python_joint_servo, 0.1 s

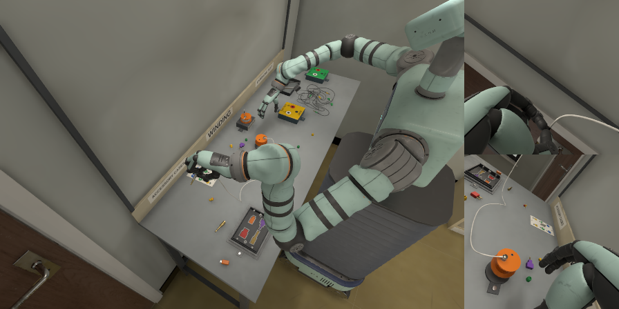R joints 70 51 -74 90 113 -48 -9, 508 -85 139, -8 10 -99, 42 91 6, 68, tips 13 -1 104, 18 79 105, 4 80 105. L joints 31 43 43 126 70 -124 44, 426 515 436, 51 29 -81, -78 -25 -58, 0, tips 15 -31 91, 16 -44 91, 5 -38 53. Torso joints 297. Base. Camera 163 737 906, 36 -52 -77, -85 -53 -3
right.servo_j([1.216, 0.897, -1.284, 1.568, 1.978, -0.832, -0.158])
right.gripper.move(0.068)
right.move_thumb(0.013, -0.001, 0.104)
right.move_index(0.018, 0.079, 0.105)
right.move_middle(0.004, 0.080, 0.105)
left.servo_j([0.549, 0.750, 0.751, 2.200, 1.217, -2.156, 0.765])
left.gripper.move(0.000)
left.move_thumb(0.015, -0.031, 0.091)
left.move_index(0.016, -0.044, 0.091)
left.move_middle(0.005, -0.038, 0.053)
torso.move(0.297)
base.move(0.000, 0.000, 0.000)

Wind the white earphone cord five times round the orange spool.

right.servo_j([1.300, 0.780, -1.380, 1.579, 1.748, -0.793, 0.047])
right.gripper.move(0.067)
left.servo_j([0.528, 0.767, 0.810, 2.126, 1.037, -1.975, 0.610])
left.move_thumb(0.016, -0.037, 0.088)
left.move_index(0.017, -0.040, 0.089)
